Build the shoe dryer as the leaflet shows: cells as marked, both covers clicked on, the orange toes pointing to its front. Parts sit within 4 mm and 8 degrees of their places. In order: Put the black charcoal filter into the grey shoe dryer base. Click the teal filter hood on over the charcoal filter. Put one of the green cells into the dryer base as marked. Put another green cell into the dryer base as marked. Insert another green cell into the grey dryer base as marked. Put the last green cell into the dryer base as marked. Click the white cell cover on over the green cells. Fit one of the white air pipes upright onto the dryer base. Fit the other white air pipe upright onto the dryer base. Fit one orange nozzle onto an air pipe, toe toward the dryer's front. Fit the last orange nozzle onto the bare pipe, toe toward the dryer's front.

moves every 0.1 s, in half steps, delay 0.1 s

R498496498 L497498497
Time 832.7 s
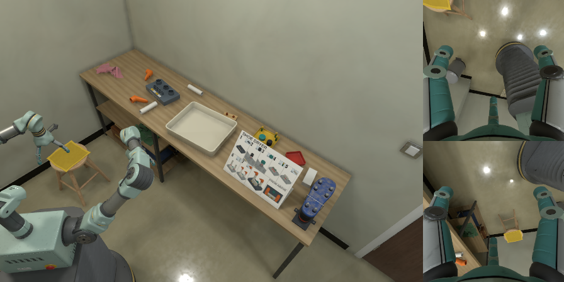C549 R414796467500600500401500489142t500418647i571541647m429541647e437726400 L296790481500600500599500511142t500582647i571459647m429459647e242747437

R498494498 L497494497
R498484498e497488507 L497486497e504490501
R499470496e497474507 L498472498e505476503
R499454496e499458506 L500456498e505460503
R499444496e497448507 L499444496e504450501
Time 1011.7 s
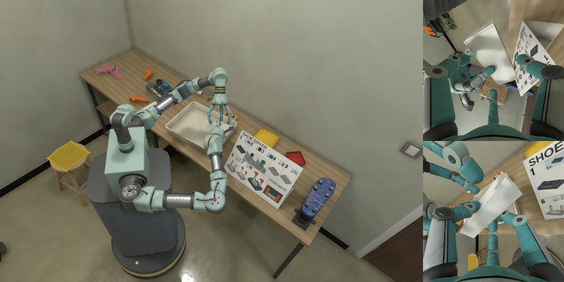C549 R514767511515551585508585448022t500466646i500508645m487507642e509754393 L514756521507583445516554583092t500554647i547473647m453473647e458749573

B429507555
B430507553
B433507551
B436507549
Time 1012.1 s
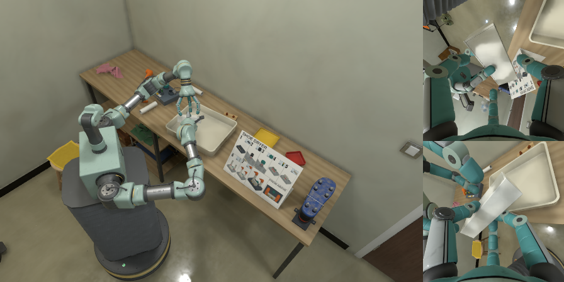C549 R473767525502551586516585450022t500466646i500508645m487507642e487754407 L471756535515583447503554584092t500554647i547473647m453473647e408749577

B440507547
B443506544
B447506541
B452506537
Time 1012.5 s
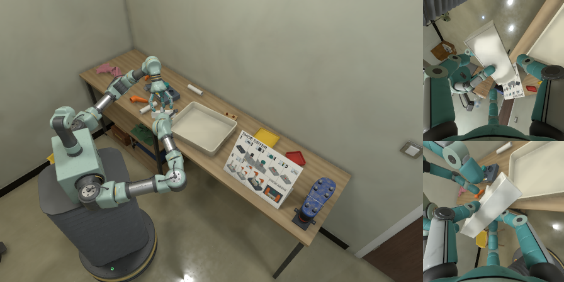C549 R438767532490551586523585452022t500466646i500508645m487507642e467754417 L435756541522583449492554584092t500554647i547473647m453473647e366749574

B457505533
B462504530
B467504526
B472504521
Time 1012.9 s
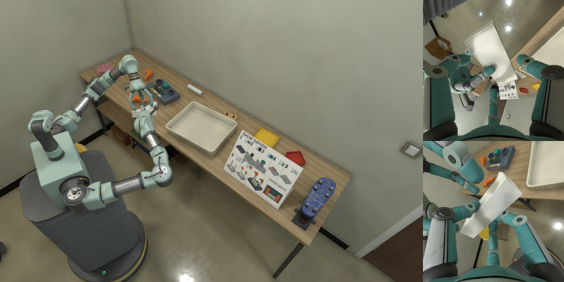C549 R414767533483551584527585454022t500466646i500508645m487507642e453754422 L409756542527583451484553583092t500554647i547473647m453473647e338749570

B477503517
B483502513
B490502509
B496501504
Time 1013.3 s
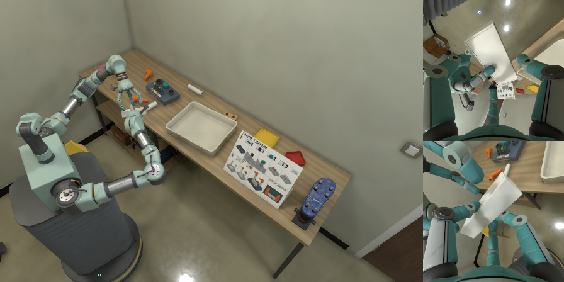C549 R402767533479551584529585456022t500466646i500508645m487507642e446754424 L398756542529583453481553582092t500554647i547473647m453473647e326749567

B501500503
B506499508
B511499516
B517500524
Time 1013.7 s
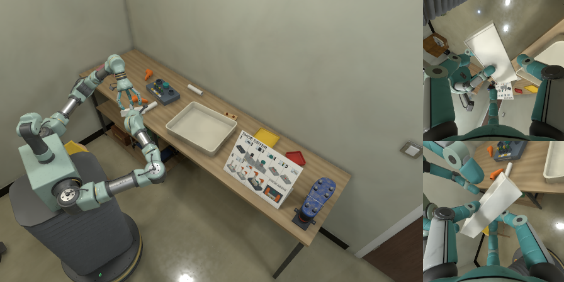C549 R402767536478551583529585456022t500466646i500508645m487507642e447754426 L398756544529583453479553582092t500554647i547473647m453473647e325749567

B522500531
B526500539
B530500545
B535500551
